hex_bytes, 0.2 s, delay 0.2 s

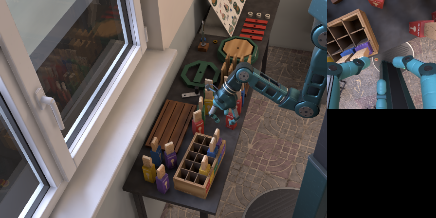R 135 1316 1148, 0 100 0, 97 0 26, 46, tips 0 -31 152, 27 16 152, -27 16 152. Base. Camera 1527, -7 73 68, 100 9 0

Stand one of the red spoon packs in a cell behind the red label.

9AB8FE8518898F39A4B0B800800800800800800800800800800800800
